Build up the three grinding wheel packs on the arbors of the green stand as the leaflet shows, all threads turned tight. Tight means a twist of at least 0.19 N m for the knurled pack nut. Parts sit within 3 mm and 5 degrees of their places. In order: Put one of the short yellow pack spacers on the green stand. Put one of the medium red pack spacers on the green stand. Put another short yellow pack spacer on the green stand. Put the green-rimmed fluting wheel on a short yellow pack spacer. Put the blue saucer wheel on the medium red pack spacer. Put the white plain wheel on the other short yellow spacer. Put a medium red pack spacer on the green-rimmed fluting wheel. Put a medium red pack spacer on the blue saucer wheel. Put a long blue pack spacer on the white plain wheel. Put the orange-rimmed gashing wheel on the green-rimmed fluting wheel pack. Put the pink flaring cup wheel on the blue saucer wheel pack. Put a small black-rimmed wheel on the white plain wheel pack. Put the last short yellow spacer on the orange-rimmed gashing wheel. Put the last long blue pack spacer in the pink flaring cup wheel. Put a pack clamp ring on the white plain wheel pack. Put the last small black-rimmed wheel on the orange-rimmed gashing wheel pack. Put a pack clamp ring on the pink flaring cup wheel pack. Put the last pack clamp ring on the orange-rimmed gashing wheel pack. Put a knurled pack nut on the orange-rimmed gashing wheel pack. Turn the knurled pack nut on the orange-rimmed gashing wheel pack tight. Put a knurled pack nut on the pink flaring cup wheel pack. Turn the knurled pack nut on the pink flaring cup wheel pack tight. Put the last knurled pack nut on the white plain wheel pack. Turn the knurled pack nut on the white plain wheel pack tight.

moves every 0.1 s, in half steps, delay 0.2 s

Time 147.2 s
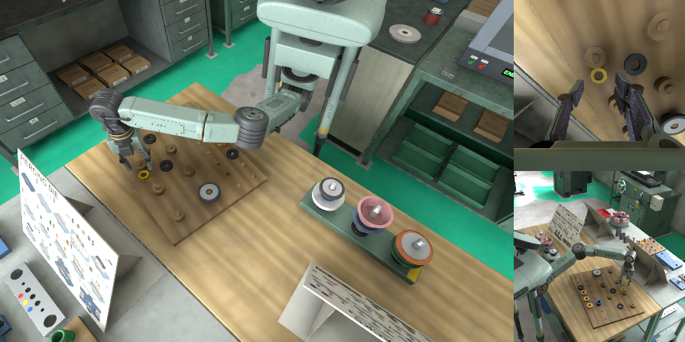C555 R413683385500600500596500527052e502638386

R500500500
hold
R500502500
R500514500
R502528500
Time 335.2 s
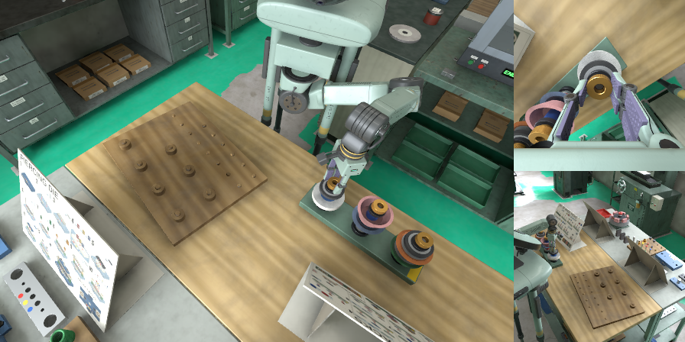C555 R566666361500600500502500600038e622635425

R500500500500602500500e500500500
R500500500500602500500e500498502
R500500500500602500500e500496504
R500500500500600500500e500500500
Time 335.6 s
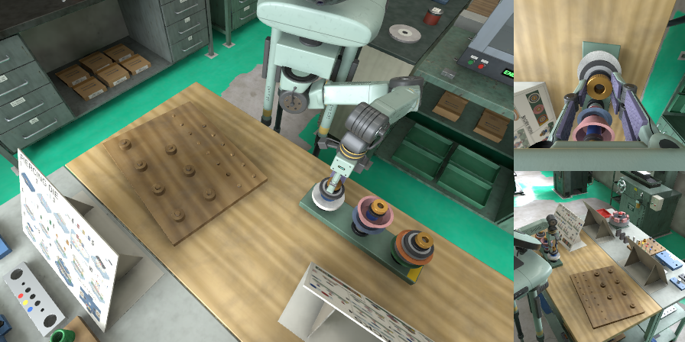C555 R566666361500600500571500570038e622635425

R500500498500592500500e500496502
R500500498500584500500e500496502
R500500498500566500500
R500500498500552500500
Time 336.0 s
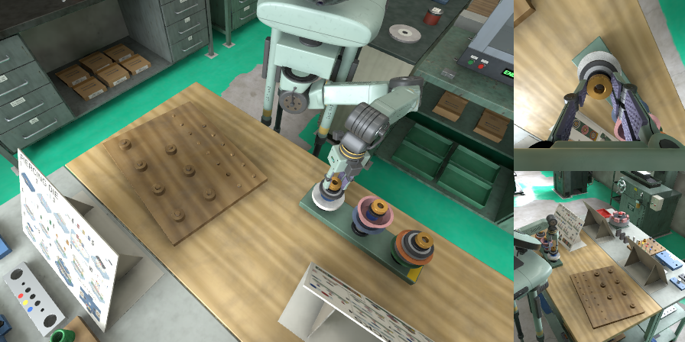C555 R566666361500600500599500514038e622635425

R500500498500532500500
hold
hold
R500500498498502500514
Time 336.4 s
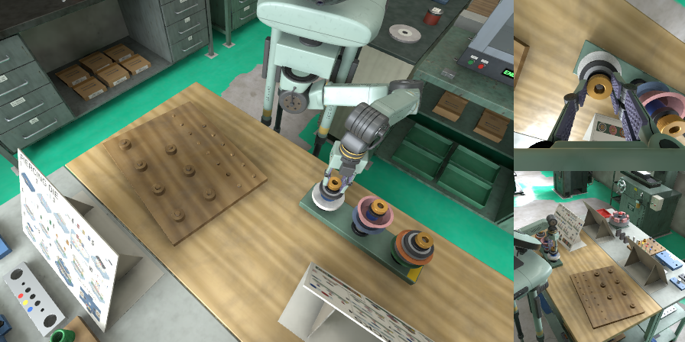C555 R566666361500600501597500476038e622637424

hold
R500500500500502500500
hold
hold
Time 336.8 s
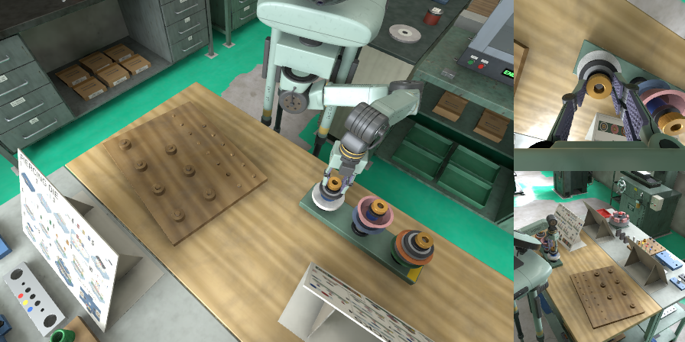C555 R566666361500600500597500474049e623637423

R498490502
R495472505500500500540
R483460520500500500540
R465460540500500500540
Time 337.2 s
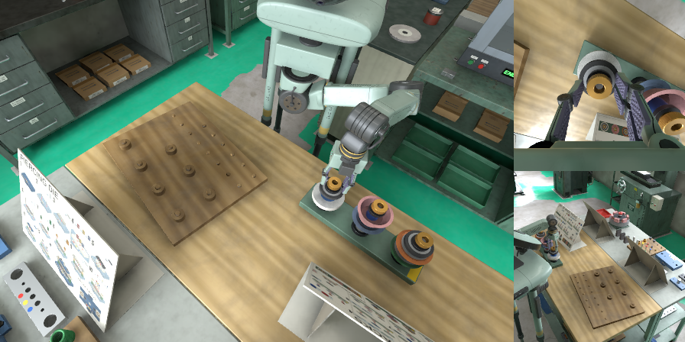C555 R566666361500600500597500474052e622637423

R449466556500500500540e490466513
R440476565500500500540e492480503
R435482571502500500540e493492493
R435484569502500502540e490500481
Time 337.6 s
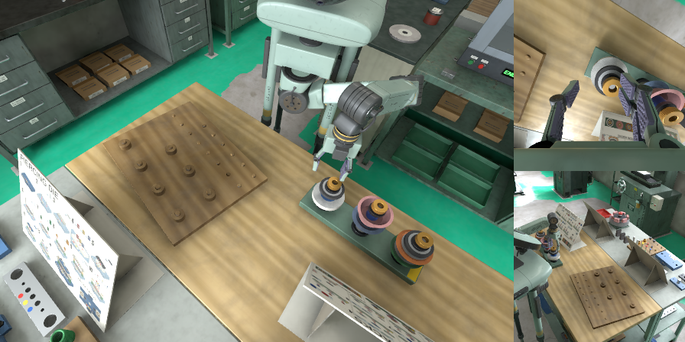C555 R559658369500600500597500474072e620631425

R437484569e487498476
R442486566e483494474
R451488553e483496472
R463492538e485498474
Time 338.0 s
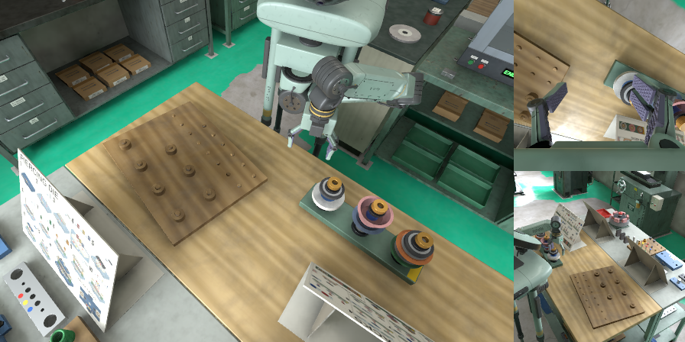C555 R545654384500600499597500474107e618630422

R479496522
R493498509
hold
hold
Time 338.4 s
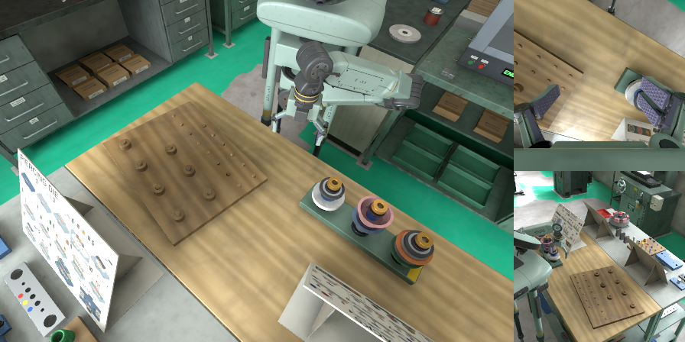C555 R537652393500600499597500474120e615629418

hold
hold
hold
hold
